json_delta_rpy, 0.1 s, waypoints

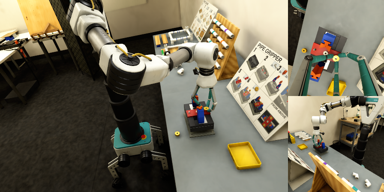R 472 -345 96, 0 0 -100, 98 -19 0, 18, tips 0 -15 199, 15 6 199, -12 9 199. Base. Camera 251 -1018 740, -7 80 -59, 98 -6 -19

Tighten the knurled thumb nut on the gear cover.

{"arm": {"position": {"x": 0.9, "y": -0.1, "z": 0.6}, "rotation": {"roll": -0.4, "pitch": -0.2, "yaw": -13.3}, "grip": 0.11, "thumb": {"thumb_x": 0.0, "thumb_y": 23.0, "thumb_z": -9.0}, "index": {"index_x": -34.0, "index_y": -11.1, "index_z": -15.0}, "middle": {"middle_x": 27.0, "middle_y": -21.9, "middle_z": -15.0}}, "base": {"forward": 0.0, "left": 0.6, "turn_left": 0.0}}
